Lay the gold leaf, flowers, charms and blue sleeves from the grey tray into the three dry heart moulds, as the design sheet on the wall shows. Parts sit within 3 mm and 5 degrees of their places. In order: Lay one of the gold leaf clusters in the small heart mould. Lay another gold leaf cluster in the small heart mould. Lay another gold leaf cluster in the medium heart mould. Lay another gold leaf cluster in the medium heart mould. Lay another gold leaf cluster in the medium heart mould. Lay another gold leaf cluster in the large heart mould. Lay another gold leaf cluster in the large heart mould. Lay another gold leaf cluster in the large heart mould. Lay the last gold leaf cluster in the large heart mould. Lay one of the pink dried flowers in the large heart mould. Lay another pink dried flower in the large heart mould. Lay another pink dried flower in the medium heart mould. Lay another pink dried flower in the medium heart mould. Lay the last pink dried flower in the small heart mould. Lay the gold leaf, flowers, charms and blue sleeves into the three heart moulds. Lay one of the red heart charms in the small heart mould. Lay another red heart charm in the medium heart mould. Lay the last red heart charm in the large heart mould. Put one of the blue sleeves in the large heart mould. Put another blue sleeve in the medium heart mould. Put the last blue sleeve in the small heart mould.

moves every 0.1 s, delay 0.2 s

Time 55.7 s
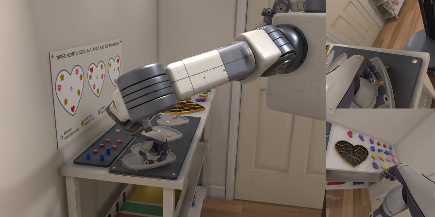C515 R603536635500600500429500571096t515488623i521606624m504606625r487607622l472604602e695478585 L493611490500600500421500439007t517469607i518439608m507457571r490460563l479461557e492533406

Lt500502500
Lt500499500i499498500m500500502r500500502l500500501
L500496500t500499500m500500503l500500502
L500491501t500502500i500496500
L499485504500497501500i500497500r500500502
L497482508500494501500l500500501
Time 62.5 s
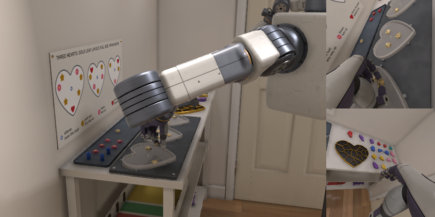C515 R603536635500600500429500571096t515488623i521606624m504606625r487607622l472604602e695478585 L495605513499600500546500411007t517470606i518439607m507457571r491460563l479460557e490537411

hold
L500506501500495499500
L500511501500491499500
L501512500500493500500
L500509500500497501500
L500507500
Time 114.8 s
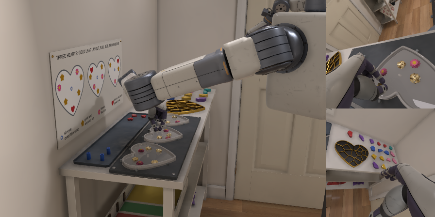C515 R603536636500600500429500571096t515488623i521606624m504606625r487607622l472604602e695478585 L494606563500600500409500458000t516461624i516445625m506456572r490460564l479461558e487548478

L501496498l500500502
L501493498
L500491498m500500502r500500501l500500501
L499487495500499500500i500500501m500500501r500500501e494491493
L498484489500497500500
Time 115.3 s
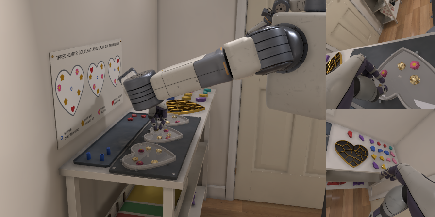C515 R603536635500600500429500571096t515488623i521606624m504606625r487607622l472604602e695478585 L494604562500600500409500458000t515463624i516443625m506456573r490460565l478461559e487548477

L496486477500495500500
L493490465500494500500
L491496456500494499500
L490499452500493499500
L489500449500493499500
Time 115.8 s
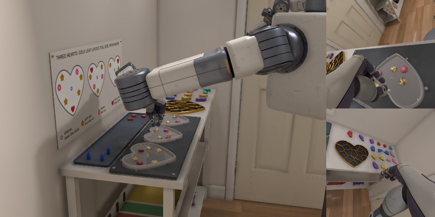C515 R603536636500600500429500570096t515488623i521606624m504606625r487607622l472604602e695478585 L492597551499600500413500451000t515463624i516443626m506456574r490460566l478461560e482544465

L490500448499494500500e500490446
L491501450499494500500e503488449
L491502452500494500500e506488451
L491505457500494499500
L492507464500494499500
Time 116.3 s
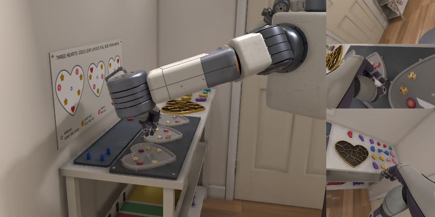C515 R603536635500600500429500571096t515488623i521606624m504606625r487607622l472604602e695478585 L487597524500600500419500441000t515463624i516443626m506456574r490460566l478461560e482541437

L495508474500495500500
L497507484499496500500
L498504492
hold
L500501500500500500500
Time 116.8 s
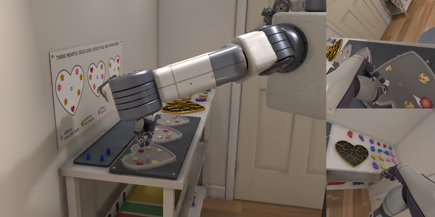C515 R603536635500600500429500571096t515488623i521606624m504606625r487607622l472604602e695478585 L484601509500600500425500434000t515463624i516443626m506456574r490460566l478461560e486537420

hold
hold
L500505500
L500510499
L500511499
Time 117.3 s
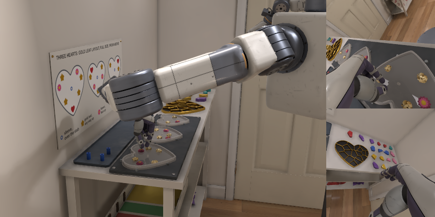C515 R603536635500600500429500571096t515488623i521606624m504606625r487607622l472604602e695478585 L484601509500600500425500434000t515463624i516443626m506456574r490460566l478461560e486537420

L499509500
L499506501
L499503502
L497501504
L496500505
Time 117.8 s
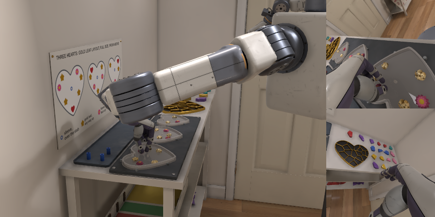C515 R603536635500600500429500571096t515488623i521606624m504606625r487607622l472604602e695478585 L484606509500600500425500434000t515463624i516443626m506456574r490460566l478461560e486539421

L495500506
L495500506
L495500505
L495500505
L497500504
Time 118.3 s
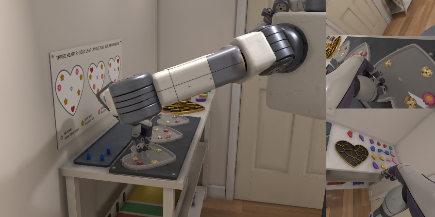C515 R602536635500600500429500571096t515488623i521606624m504606625r487607622l472604602e695478585 L481606512500600500425500434000t515463624i516443626m506456574r490460566l478461560e485540423

L498500503
hold
hold
L501498499
L502496498
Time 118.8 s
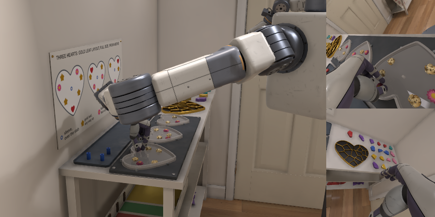C515 R603536635500600500429500571096t515488623i521606624m504606625r487607622l472604602e695478585 L480606513500600500425500434000t515463624i516443626m506456574r490460566l478461560e485541425

L501493498
L502491499500501500500
L509490501500507500500
L517491502500514500500
L519495503500517500500
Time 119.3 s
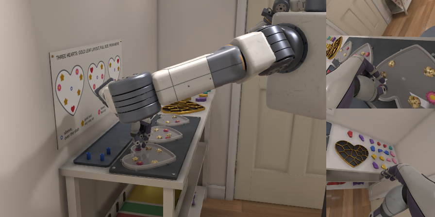C515 R603536635500600500429500571096t515488623i521606624m504606625r487607622l472604602e695478585 L481603513500600500424500435000t515463624i516443626m506456574r490460566l478461560e485539424

L517499502500515500500e497500509
L510500501500510500500
L503500500
hold
hold
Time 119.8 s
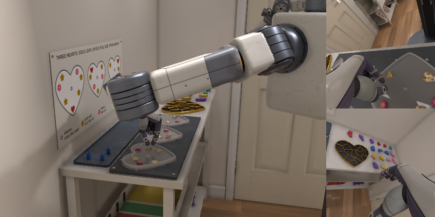C515 R603536636500600500429500571096t515488623i521606624m504606625r487607622l472604602e695478585 L489601514500600500411500455000t515463624i516443626m506456574r490460566l478461560e483540428

L500505500
L501510499
L501512499
L500509500
L499506501
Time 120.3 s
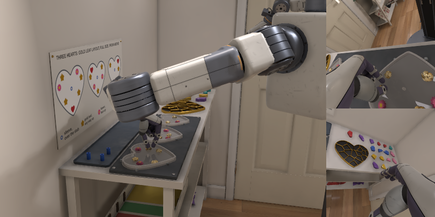C515 R603536636500600500429500571096t515488623i521606624m504606625r487607622l472604602e695478585 L489603513500600500411500455000t515463624i516443626m506456574r490460566l478461560e484540428

L499503502
L498501504
L497500505
L497500506
L497500507
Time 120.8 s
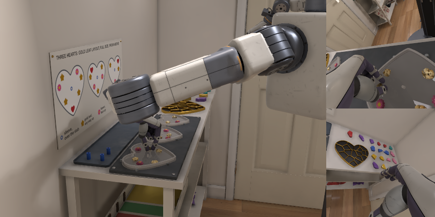C515 R603536635500600500429500571096t515488623i521606624m504606625r487607622l472604602e695478585 L488606515500600500411500455000t515463624i516443626m506456574r490460566l478461560e484542430

L497500507
L496500506
L497500505
hold
L500500501
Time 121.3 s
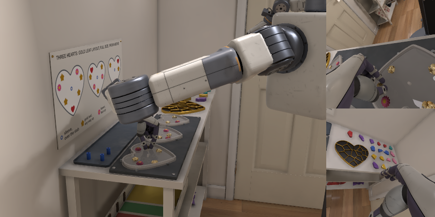C515 R603536635500600500429500571096t515488623i521606624m504606625r487607622l472604602e695478585 L486606518500600500411500455000t515463624i516443626m506456574r490460566l478461560e483543433

hold
L500498499
L501496498
L501493498
L501491500500499500500
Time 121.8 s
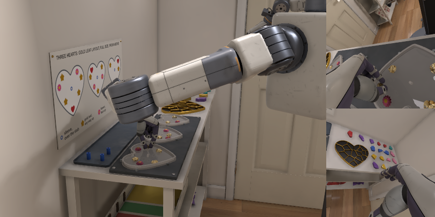C515 R603536635500600500429500571096t515488623i521606624m504606625r487607622l472604602e695478585 L486605518500600500411500455000t515463624i516443626m506456574r490460566l478461560e483543434

L501488503500495500500
L503486506500490500500
L505488513500485500500
L508490521500482500500
L512494529500480500500e498500508
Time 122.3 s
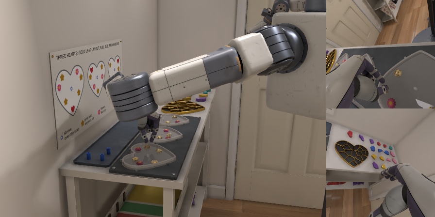C515 R602536636500600500429500571096t515488623i521606624m504606625r487607622l472604602e695478585 L487599520500600500416500446000t515463624i516443626m506456574r490460566l478461560e483541432

L514497534501480500500e497500513
L515499536501480500500
L515500536500480500500
L514502535500480500500
L513504532501480500500
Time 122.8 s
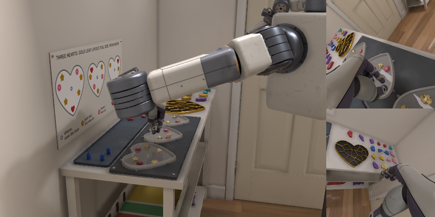C515 R603536636500600500429500571096t515488623i521606624m504606625r487607622l472604602e695478585 L494597536500600500441500420000t515463624i516443626m506456574r490460566l478461560e482541437

L511505526501480500500
L509506521501481500500
L506506514500484500500
L504505510500488500500
L502503505500494500500
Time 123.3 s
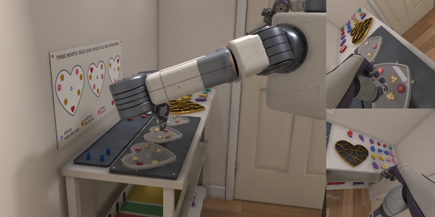C515 R603536636500600500429500571096t515488623i521606624m504606625r487607622l472604602e695478585 L500600550500600500472500404000t515463624i516443626m506456574r490460566l478461560e482544446

L501502501
hold
hold
L500505499
L500510499500499500500
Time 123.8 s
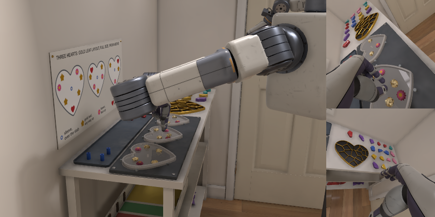C515 R603536635500600500429500571096t515488623i521606624m504606625r487607622l472604602e695478585 L500601552500600500479500402000t515463624i516443626m506456574r490460566l478461560e482546448

L500511499
L500509500
L500506500
L502503500
L505501499e499497500
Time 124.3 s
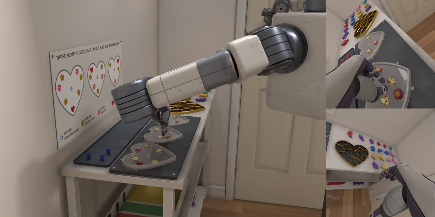C515 R603536635500600500429500571096t515488623i521606624m504606625r487607622l472604602e695478585 L500605552500600500480500402000t515463624i516443626m506456574r490460566l478461560e483547448

L508500498
L508500498
L508500498
L508500498
L508500498
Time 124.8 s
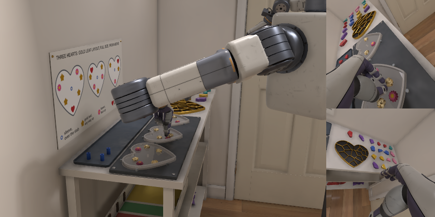C515 R603536635500600500429500571096t515488623i521606624m504606625r487607622l472604602e695478585 L503606551500600500480500402000t515463624i516443626m506456574r490460566l478461560e482547448

L509500498
L508500498
L506500499
L503500500
L502500500
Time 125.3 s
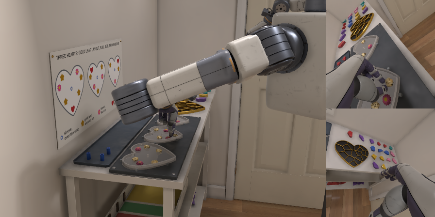C515 R603536635500600500429500571096t515488623i521606624m504606625r487607622l472604602e695478585 L508606550500600500480500402000t515463624i516443626m506456574r490460566l478461560e483548447

hold
L499498500
L497496501
L497494501
L499492501
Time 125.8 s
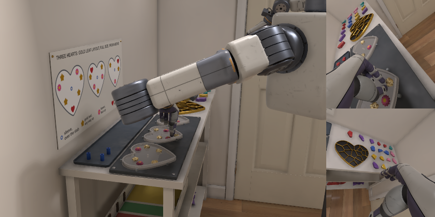C515 R603536635500600500429500571096t515488623i521606624m504606625r487607622l472604602e695478585 L508605550500600500480500402000t515463624i516443626m506456574r490460566l478461560e483548447

L500487504500497500500
L501484509500493500500
L501486520500488500500
L502490532500485500500
L502495542500483501500
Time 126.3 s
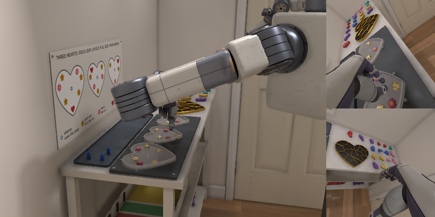C515 R603536635500600500429500570096t515488623i521606624m504606625r487607622l472604602e695478585 L508599553500600500487500401000t515463624i516443626m506456574r490460566l478461560e482547449

L503498547500483501500
L504501549500482500500
L503502547500483500500
L503504541500483501500e516505543
L502506534501483501500e516504536
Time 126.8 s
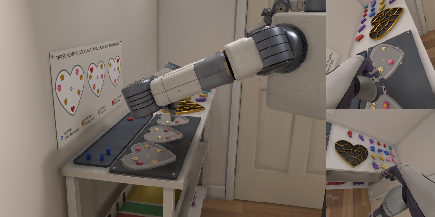C515 R603536636500600500429500571096t515488623i521606624m504606625r487607622l472604602e695478585 L509598576501600500518500402000t515463624i516443626m506456574r490460566l478461560e486551470

L501508524501486501500
L501508515500490500500
L501505507500495500500
hold
hold
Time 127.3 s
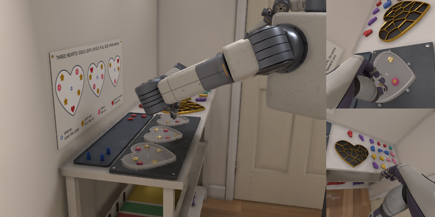C515 R603536636500600500429500571096t515488623i521606624m504606625r487607622l472604602e695478585 L510601590501600500541500409000t515463624i516443626m506456574r490460566l478461560e494554487

L500500500500500501500
hold
L500500500
hold
L499505499
L500510499
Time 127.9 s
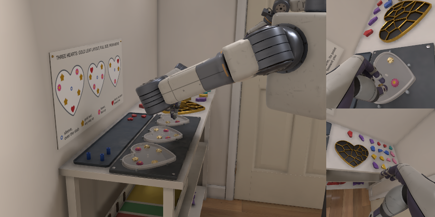C515 R603536636500600500429500571096t515488623i521606624m504606625r487607622l472604602e695478585 L510601590499600500542500409000t515463624i516443626m506456574r490460566l478461560e494554488

L500511500
L501509501
L501506501
L502504501
L504501502
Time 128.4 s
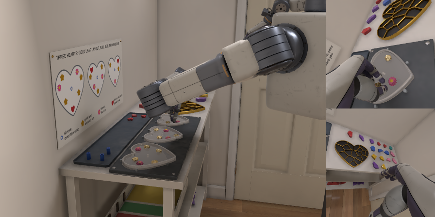C515 R602536635500600500429500571096t515488623i521606624m504606625r487607622l472604602e695478585 L510605590500600500542500409000t515463624i516443626m506456574r490460566l478461560e495556488

L507500503
L508500503
L508500503
L508500504
L508500504
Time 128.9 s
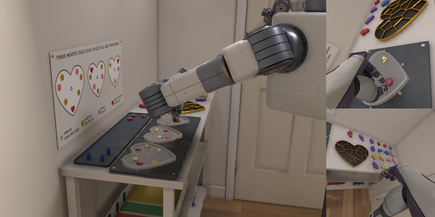C515 R603536636500600500429500571096t515488623i521606624m504606625r487607622l472604602e695478585 L513606591500600500542500409000t515463624i516443626m506456574r490460566l478461560e496557489

L508500504
L508500503
L506500502
L504500501
hold
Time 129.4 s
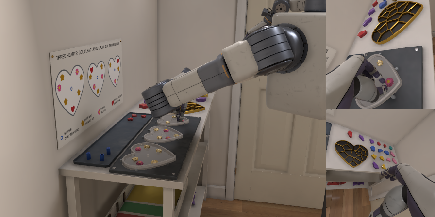C515 R603536635500600500429500571096t515488623i521606624m504606625r487607622l472604602e695478585 L516606593499600500542500409000t515463624i516443626m506456574r490460566l478461560e498557492

L500500500
L499498500
L497496499
L498493499
L497491499
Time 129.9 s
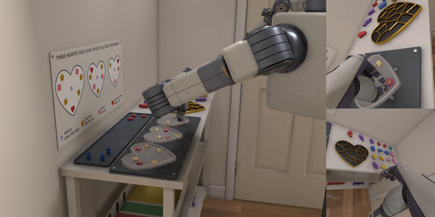C515 R603536635500600500429500571096t515488623i521606624m504606625r487607622l472604602e695478585 L517605593500600500542500409000t515463624i516443626m506456574r490460566l478461560e499557492

L490490498
L482491497e491491493
L480495496500501499500
L482499496
L489500498500501500500
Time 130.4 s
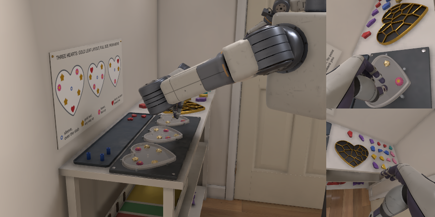C515 R603536636500600500429500571096t515488623i521606624m504606625r487607622l472604602e695478585 L512601592500600500541500409000t515463624i516443626m506456574r490460566l478461560e496555491

L496500499
hold
hold
L501506500
L501511500
